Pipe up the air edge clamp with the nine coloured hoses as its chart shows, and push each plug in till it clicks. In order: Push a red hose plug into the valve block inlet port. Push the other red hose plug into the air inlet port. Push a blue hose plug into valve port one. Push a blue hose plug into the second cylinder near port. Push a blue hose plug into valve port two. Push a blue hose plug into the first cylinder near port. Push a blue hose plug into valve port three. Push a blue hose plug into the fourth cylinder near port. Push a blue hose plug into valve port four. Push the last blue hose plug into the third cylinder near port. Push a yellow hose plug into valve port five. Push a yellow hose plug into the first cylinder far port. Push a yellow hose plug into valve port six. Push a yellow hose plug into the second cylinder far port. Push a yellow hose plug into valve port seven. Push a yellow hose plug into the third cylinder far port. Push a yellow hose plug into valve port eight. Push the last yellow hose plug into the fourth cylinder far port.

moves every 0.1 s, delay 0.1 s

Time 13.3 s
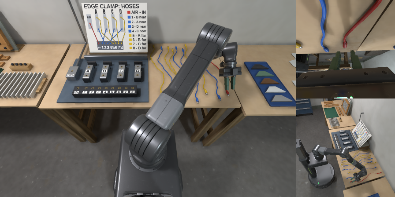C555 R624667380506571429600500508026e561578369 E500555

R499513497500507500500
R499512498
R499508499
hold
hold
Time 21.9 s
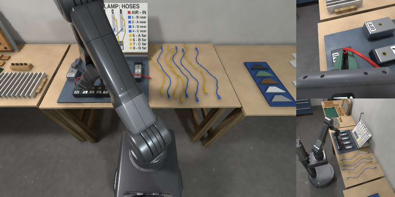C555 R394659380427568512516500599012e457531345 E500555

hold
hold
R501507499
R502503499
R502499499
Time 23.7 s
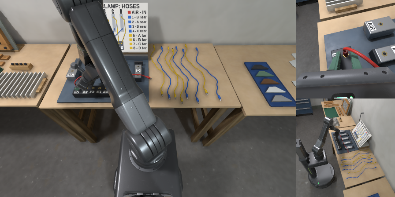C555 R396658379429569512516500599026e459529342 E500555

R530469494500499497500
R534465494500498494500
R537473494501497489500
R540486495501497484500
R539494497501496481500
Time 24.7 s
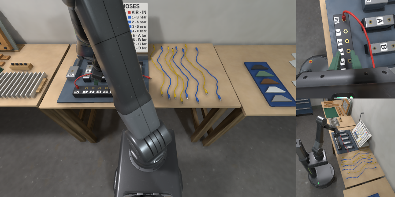C555 R434644376469595507501493600026e474513320 E500555

R538502499502496481500
R538502499502496481500
R537502499501496480500
R537502499501495480500
R537501500502495481500
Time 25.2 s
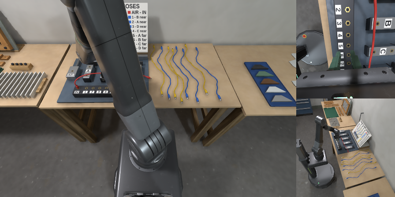C555 R452644376499600509491491599026e474513319 E500555

R537501499502495481500
R537501499501496480500
R536501500501496480500
R536500500502495481500
R536499499502495481500
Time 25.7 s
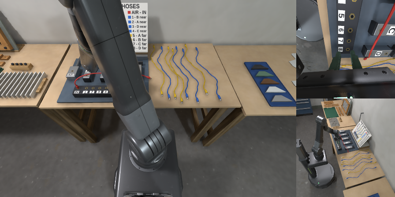C555 R471645376532594512480494598026e472514322 E500555

R535499499501496482500
R531499500501497484500
R525499500501497487500
R519499499501497490500
R511499499501498494500
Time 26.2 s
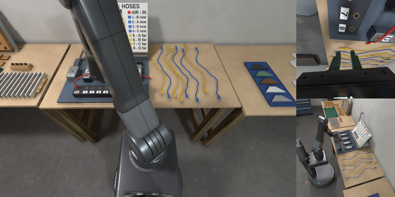C555 R487644376556581517472499596026e470517327 E500555

hold
hold
R500500500
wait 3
R501500500
hold
hold
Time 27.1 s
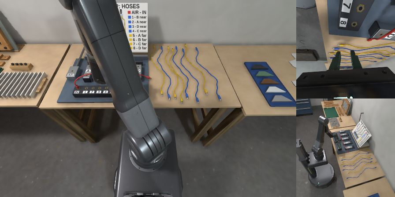C555 R489645376559579518471499596026e469517328 E500555

R500500499
hold
R504501505499501502500
R510502514498501506500
R517504524497502510500
R522506533497502514500
R524507539496502517500
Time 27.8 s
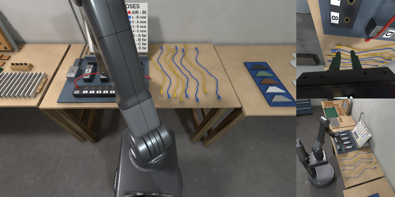C555 R496647388545588512474500597026e477517333 E500555

R525507541496502517500
R525508541496503517500
R524510540496503517500
R518514534497502515500
R510521524498501511500
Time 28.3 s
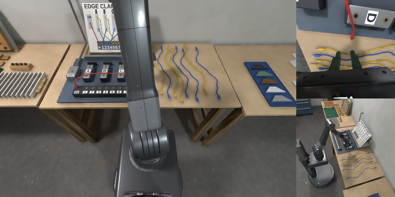C555 R507654409517598504479500598026e489523347 E500555

R501523513499501507500
R496521504
R495514499
hold
hold
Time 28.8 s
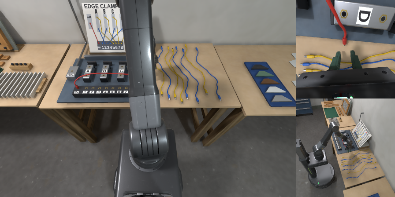C555 R506661411513599503480500598026e490529355 E500555

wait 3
R500499499
hold
hold
R496502498500502497500
R492505497500505495500
R489511496501505495500
R489515496501505495500
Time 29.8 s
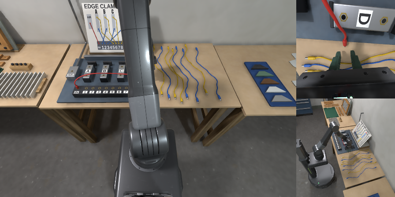C555 R504663410518598502484501599026e486531356 E500555

R490515497
R493513498
R496508499
hold
R500500499
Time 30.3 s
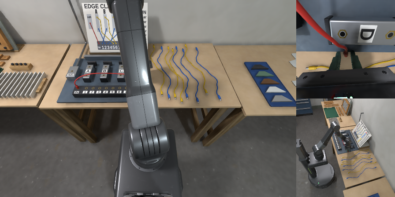C555 R500670409521598502487500599026e483534360 E500555

R501500499500500500474
hold
R500499499
hold
hold
